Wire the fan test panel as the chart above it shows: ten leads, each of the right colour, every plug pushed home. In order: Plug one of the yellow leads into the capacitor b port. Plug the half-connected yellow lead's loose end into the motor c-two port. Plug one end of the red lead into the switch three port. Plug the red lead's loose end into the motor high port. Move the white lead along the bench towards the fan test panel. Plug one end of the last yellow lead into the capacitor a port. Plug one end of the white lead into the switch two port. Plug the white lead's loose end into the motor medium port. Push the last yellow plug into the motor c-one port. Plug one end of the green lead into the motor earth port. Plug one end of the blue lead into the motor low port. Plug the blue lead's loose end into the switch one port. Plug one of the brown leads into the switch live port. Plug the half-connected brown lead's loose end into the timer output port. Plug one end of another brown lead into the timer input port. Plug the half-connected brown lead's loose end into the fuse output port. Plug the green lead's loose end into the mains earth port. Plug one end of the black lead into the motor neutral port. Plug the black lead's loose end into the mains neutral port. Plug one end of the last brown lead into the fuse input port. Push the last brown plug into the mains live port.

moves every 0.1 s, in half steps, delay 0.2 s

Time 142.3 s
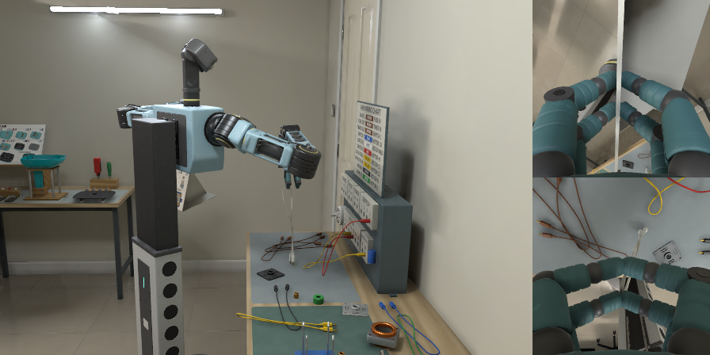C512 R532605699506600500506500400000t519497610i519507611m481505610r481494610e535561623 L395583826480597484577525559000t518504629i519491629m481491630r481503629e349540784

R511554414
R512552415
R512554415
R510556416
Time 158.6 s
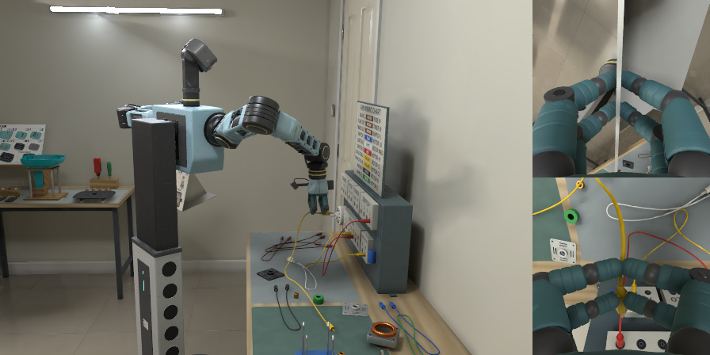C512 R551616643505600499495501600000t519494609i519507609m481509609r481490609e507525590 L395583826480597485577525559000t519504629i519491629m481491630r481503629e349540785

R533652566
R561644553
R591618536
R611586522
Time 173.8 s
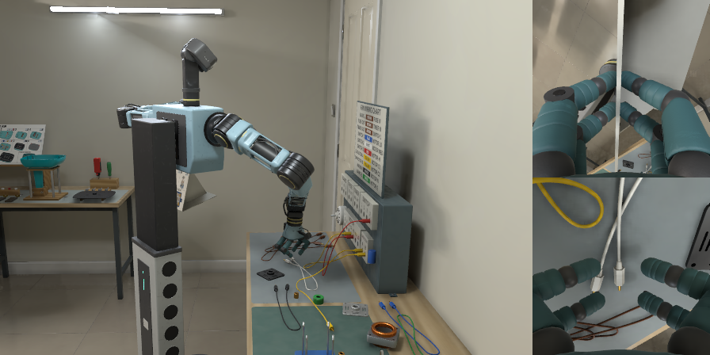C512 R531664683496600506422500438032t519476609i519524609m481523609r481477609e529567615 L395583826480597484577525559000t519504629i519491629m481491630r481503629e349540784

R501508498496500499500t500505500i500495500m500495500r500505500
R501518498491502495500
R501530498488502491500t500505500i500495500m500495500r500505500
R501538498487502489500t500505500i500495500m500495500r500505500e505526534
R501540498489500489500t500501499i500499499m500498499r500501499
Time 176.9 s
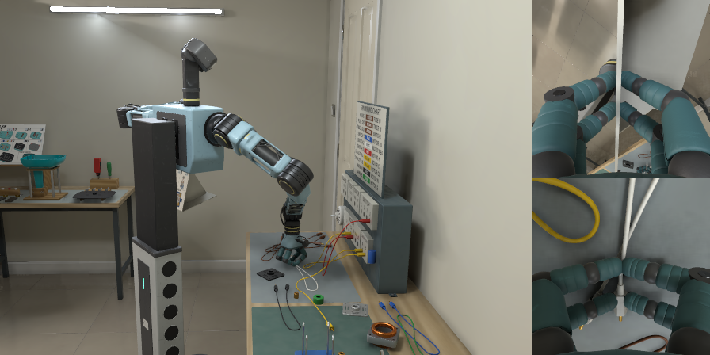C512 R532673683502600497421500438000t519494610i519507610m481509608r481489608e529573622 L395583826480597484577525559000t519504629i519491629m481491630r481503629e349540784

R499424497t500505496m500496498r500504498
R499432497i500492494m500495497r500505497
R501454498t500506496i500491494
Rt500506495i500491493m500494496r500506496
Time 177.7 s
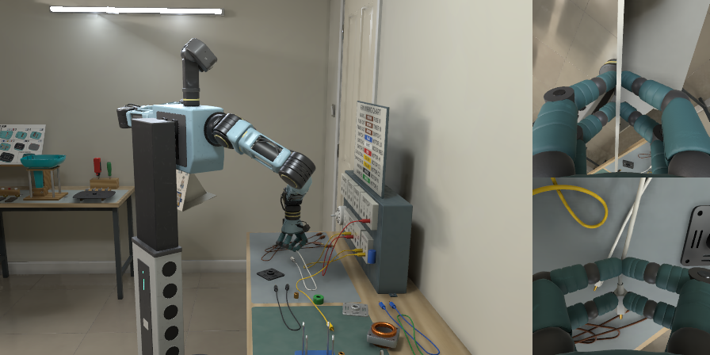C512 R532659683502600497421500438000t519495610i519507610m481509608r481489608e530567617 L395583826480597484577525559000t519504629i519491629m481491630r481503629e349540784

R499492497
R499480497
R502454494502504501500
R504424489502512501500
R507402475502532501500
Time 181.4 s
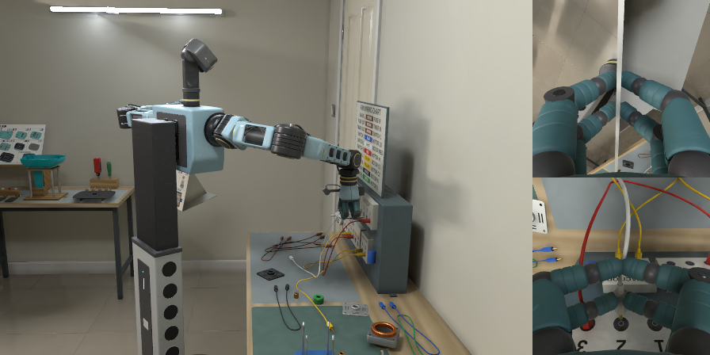C512 R579618650505600500495500600000t519495609i519506610m481509608r481489608e523542599 L395583826480597484577525559000t519504629i519491629m481491630r481503629e349541785

R515498499
R515498499
R515500499
R515500499
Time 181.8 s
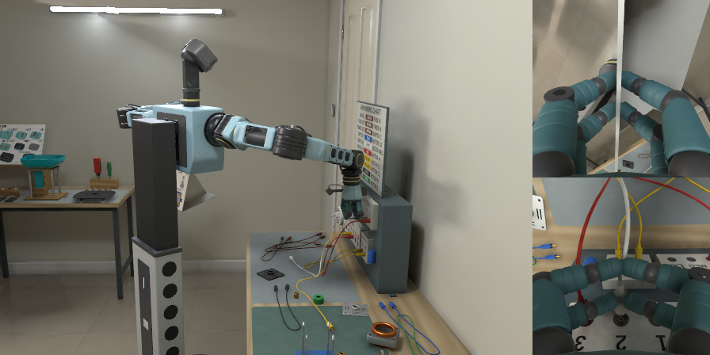C512 R581617650505600500495500600000t519495609i519506610m481509608r481489608e524543600 L395583826480597485577525559000t519504629i519491629m481491630r481503629e349541784

R517500500
R517500500
R520500499
R522500499
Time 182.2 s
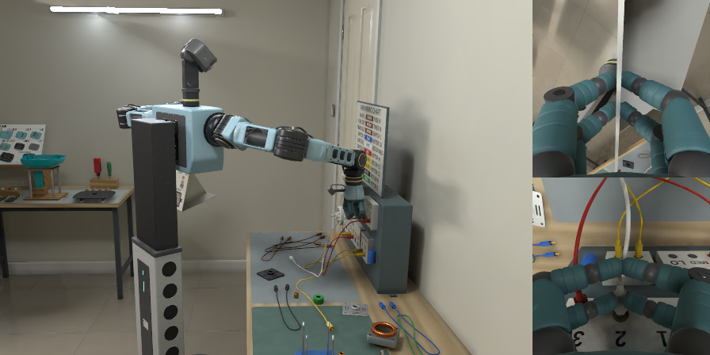C512 R583617650505600500495500600000t519495609i519506610m481509608r481490608e525544601 L395583826480597484577525559000t519504629i519491629m481491630r481503629e349541785

R522502499
R520502499
hold
hold
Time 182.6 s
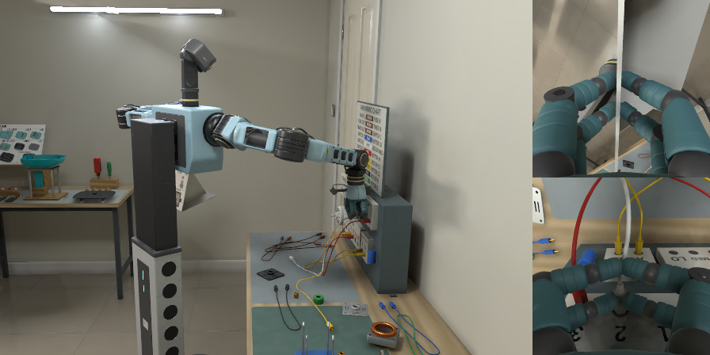C512 R585617650505600500495500600000t519495609i519506610m481509608r481489608e526545602 L394583826480597485577525559000t519504629i519491629m481491630r481503629e349541785

hold
hold
R503502497i500490492m500493495r500508495
R496500499t500501497i500495495m500497497r500504497
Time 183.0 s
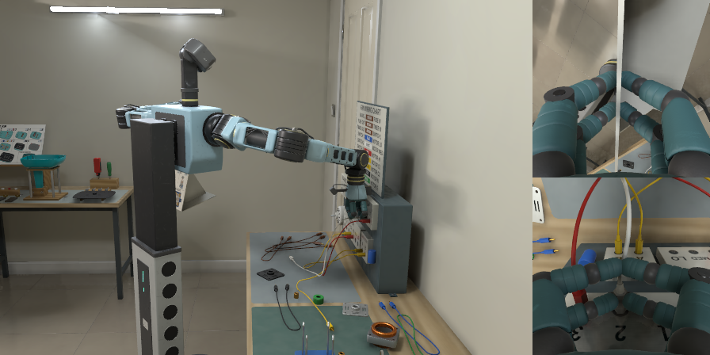C512 R585617650505600500495500600000t519495609i519506610m481509608r481489608e526545603 L394583826481597485577525559000t519504629i519491629m481491630r481503629e349541785

R494500498t500493499i500504498m500504500r500498500
R494498498t500489500i500509500m500507501r500495501
R496486499t500490501i500510501m500508502r500494502
R488470498r500494501
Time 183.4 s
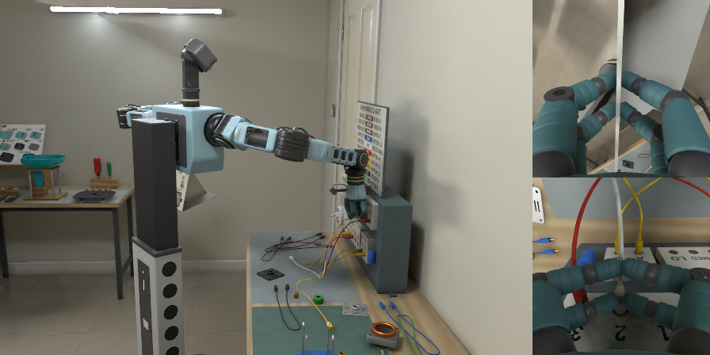C512 R585617650505600500495500600004t519489608i519509608m481511608r481488608e525544602 L395583826480597484577525559000t519504629i519491629m481491630r481503629e349541785

R461456496t500498500m500502501r500497501
R426454494t500495500i500506500m500505500r500494500
R388462492500498500500t500493500i500508500m500507500r500493500
R360476493500494500500e430440448
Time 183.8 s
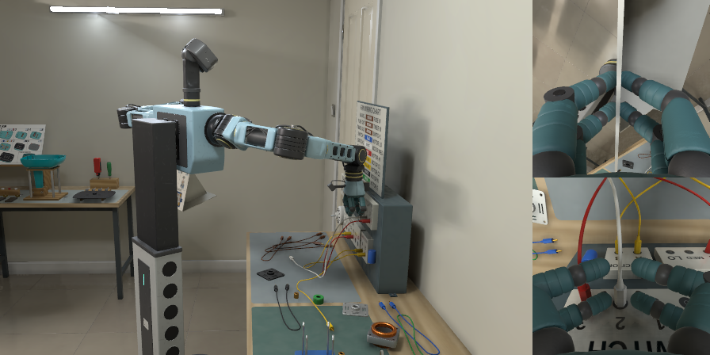C512 R580612650506600500495500600018t519482609i519517610m481517609r481482609e522541599 L395583826480597484577525559000t519504629i519491629m481491630r481503629e349541784

R349498504499480502500e432448453
R353520518501464503500
R373542536501444503500
R395558548501430503500
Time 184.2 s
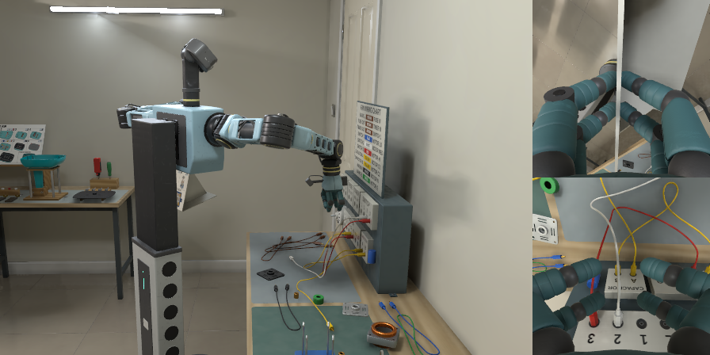C512 R558610650507600500486501599031t519476609i519524610m481523609r481476609e512532591 L395583825480597485577525559000t519504629i519491629m481491630r481503629e349540785

R419568557501418503500
R436574564501414503500
R450576567502410501500
R459578570502408501500
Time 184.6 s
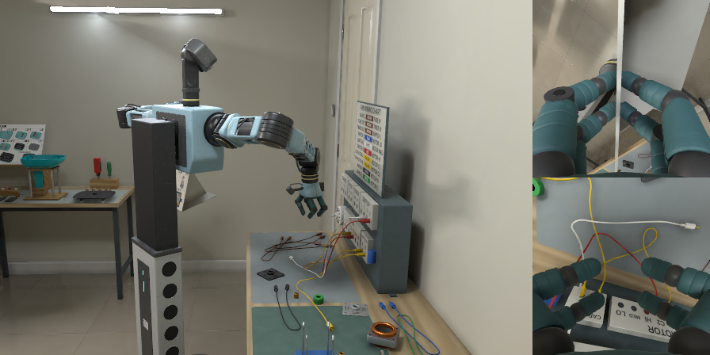C512 R544620659506600502448501585031t519476609i519524610m481523609r481476609e514534593 L395583826480597484577525559000t519504629i519491629m481491630r481503629e349540785

R467578571503408499500
R473580573503408499500
R477582574503408499500
R478584577503410499500
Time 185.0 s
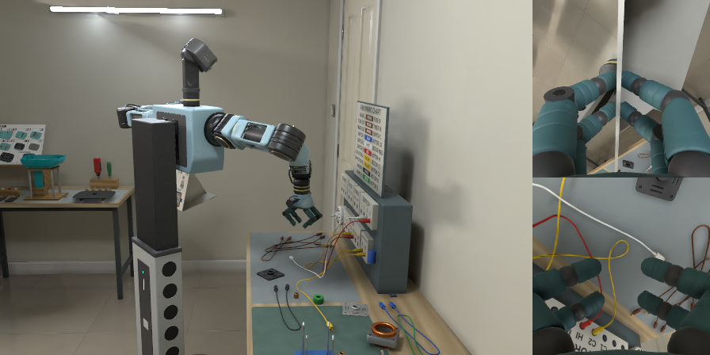C512 R538633671503600505413500549031t519476609i519524610m481523609r481476609e523545600 L395583826480597485577525559000t519504629i519491629m481491630r481503629e349540785

R478586577503412499500
R478590575503414499500e532578576
R481596568503424499500e525572576
R484598554503438499500
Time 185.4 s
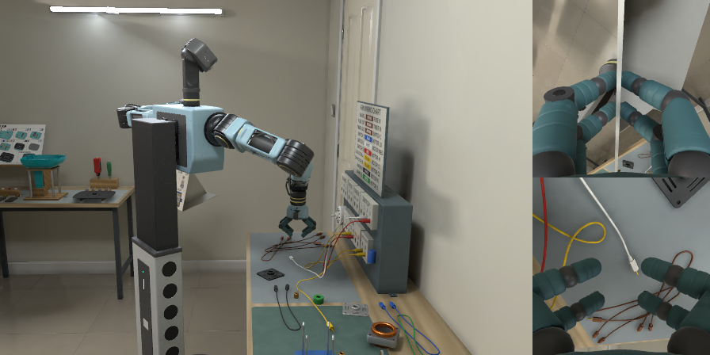C512 R535647683500600507400500501031t519476609i519524610m481523609r481476609e529559611 L395583826480597485577525559000t519504629i519491629m481491630r481503629e349540785

R489590534503460499500
R494574515
R497548503
hold
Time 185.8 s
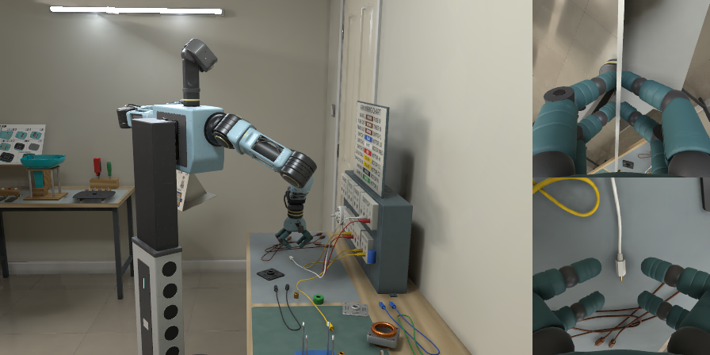C512 R533661691498600507404500474031t519476609i519524610m481523609r481476609e531568620 L395583826480597484577525559000t519504629i519491629m481491630r481503629e349540784

hold
hold
hold
R501516496500500500500t500505500i500494500m500495500r500505500
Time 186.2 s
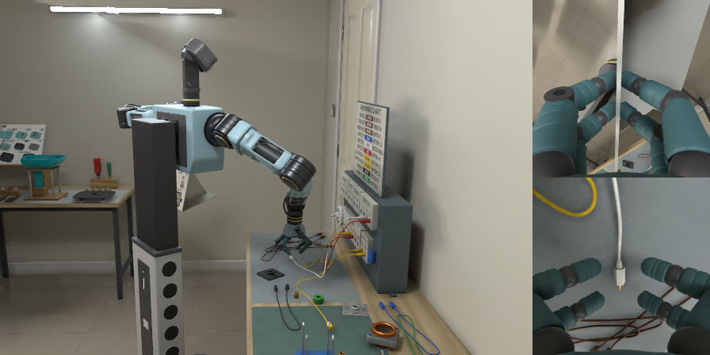C512 R532664691498600508404500473031t519476609i519524610m481523609r481476609e531570621 L395583826480597484577525559000t519504629i519491629m481491630r481503629e349540784

R504530495
R505544493t500505500m500495500r500505500
R504550495t500505500i500495500m500495500r500505500
R502544494t500502499i500498499m500498499r500502499
R500534496t500504498i500494497m500494497r500505497
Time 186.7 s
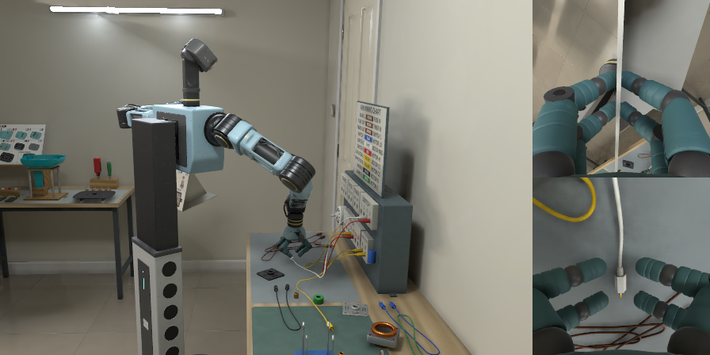C512 R533669691498600508404500473021t519482609i519519610m481519609r481481609e530572623 L395583826480597484577525559000t519504629i519491629m481491630r481503629e349540784

R499520497t500501499i500498499m500498499r500502499
R499510497t500503499i500495498m500496498r500504498
Rt500504501i500496501m500496501r500503501
Rr500503501
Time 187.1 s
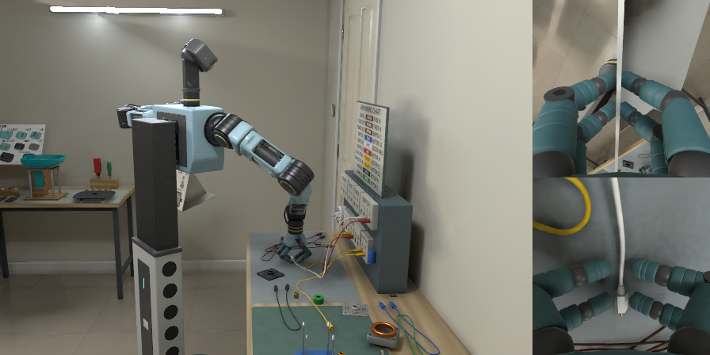C512 R533675690498600507404500473013t519485608i519514608m481514608r481485607e530574625 L395583826480597484577525559000t519504629i519491629m481491630r481503629e349540784

Rt500504502i500496502m500497502r500503502
Rt500504501i500496501m500496501r500504501
Rt500505501i500496501m500501501r500499501
Rt500505500i500495500m500501500
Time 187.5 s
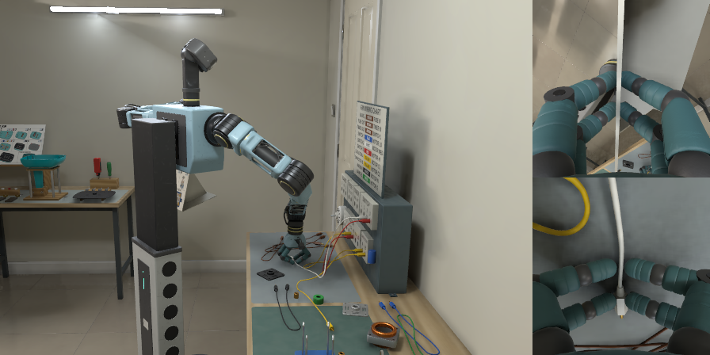C512 R533675690498600507404500473004t519490609i519510609m481511609r481488609e530574625 L395583826480597484577525559000t519504629i519491629m481491630r481503629e349540784

Rt500505500i500495500
Rt500502498i500497498m500497498r500503498
Rt500503497i500495496m500494497r500506497
Rm500494497r500506497
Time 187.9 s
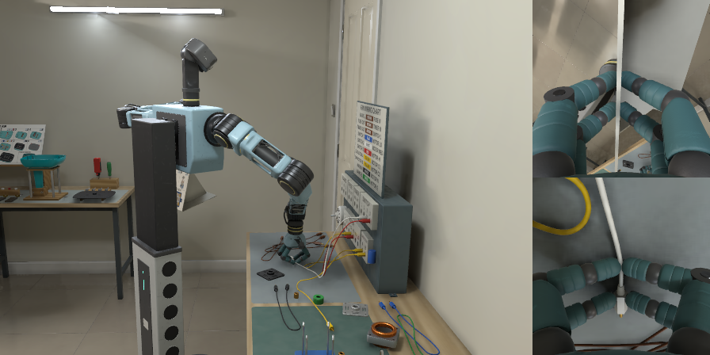C512 R533674690499600507404501473000t519493610i519508610m481512609r481487609e530574624 L395583826480597484577525559000t519504629i519491629m481491630r481503629e349540784

hold
hold
R499500497
R501490498
